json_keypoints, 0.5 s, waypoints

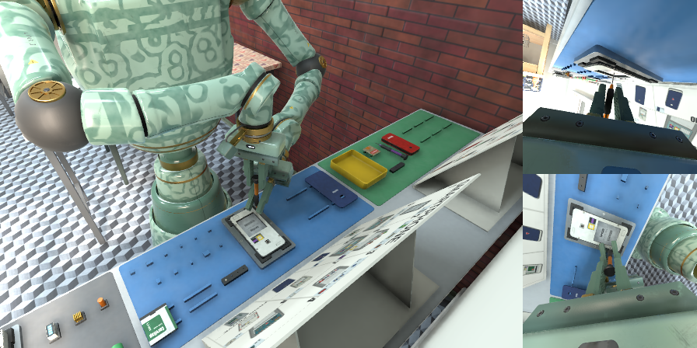R 400 34 120, 0 -1 -100, -85 -53 1, 17. L 407 23 52, 46 -76 -46, 86 51 1, 16. Base. Camera 793 -236 542, -62 45 -64, 59 80 -1
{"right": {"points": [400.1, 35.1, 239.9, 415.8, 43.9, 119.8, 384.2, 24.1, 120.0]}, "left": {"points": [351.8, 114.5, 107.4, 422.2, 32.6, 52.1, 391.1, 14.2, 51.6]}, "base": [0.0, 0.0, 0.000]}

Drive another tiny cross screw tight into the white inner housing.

{"right": {"points": [400.2, 35.4, 242.3, 408.6, 39.7, 122.3, 391.7, 29.1, 122.3]}, "left": {"points": [346.9, 122.0, 107.9, 417.3, 40.0, 52.8, 386.3, 21.6, 52.4]}, "base": [0.2, 0.0, 0.000]}
